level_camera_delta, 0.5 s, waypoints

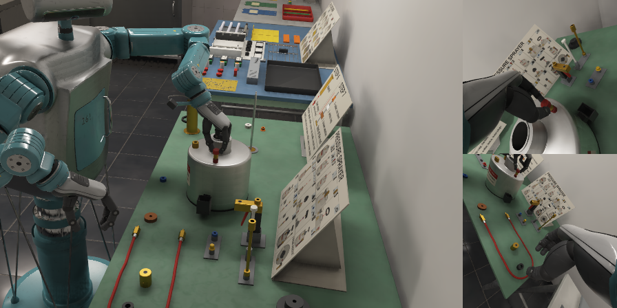R -258 631 814, 0 100 0, 94 0 34, 40, tips 15 19 124, 21 74 125, 4 74 125. L 0 660 1237, 5 100 -3, -90 5 43, 5, tips 16 -33 124, 16 -61 125, 7 -45 63. Base. Camera 868, 3 48 88, 100 -6 0

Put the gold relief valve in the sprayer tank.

R501500500500500500499t500500500i500500500m500500500 L499511502501500501495t502484495i502515495m500500500
